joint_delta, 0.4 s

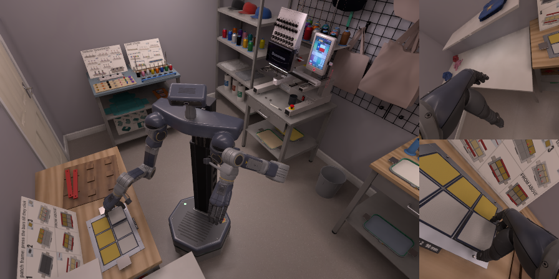R joints 26 25 -34 105 -13 -102 34, 485 -260 32, -10 -7 -99, 84 -53 -4, 56, tips 15 0 125, 15 97 126, 6 45 62, -10 42 56, -22 42 51. L joints 80 100 -45 106 94 -98 30, 409 324 343, 0 0 -100, -100 0 0, 96, tips 15 12 123, 21 -106 124, 4 -106 125, -12 -107 122, -28 -104 102. Torso joints 566. Base. Camera 922 538 1203, -68 -33 -65, -43 90 0

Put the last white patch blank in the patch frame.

R501489499493494517508485t500508501i500494501m500500500r500500500l501499501 B500500500
